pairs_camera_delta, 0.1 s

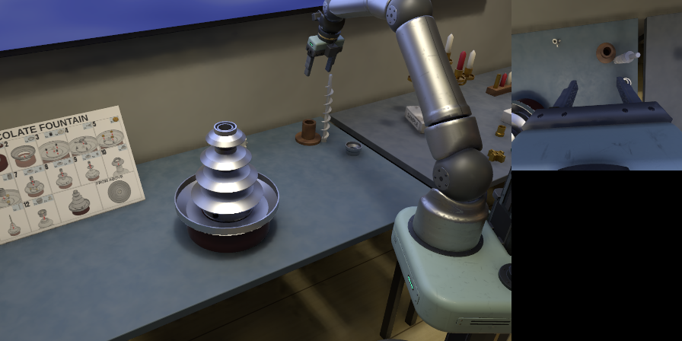R 207 -334 1539, -14 67 73, 88 -25 40, 74. Base. Camera 874, 1 -84 -54

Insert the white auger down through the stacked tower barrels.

position x=+29 y=-18 z=+40 rotation rx=+1.8 ry=+0.4 rz=+1.3 | base forward=+0 left=+0 turn_left=+0.0
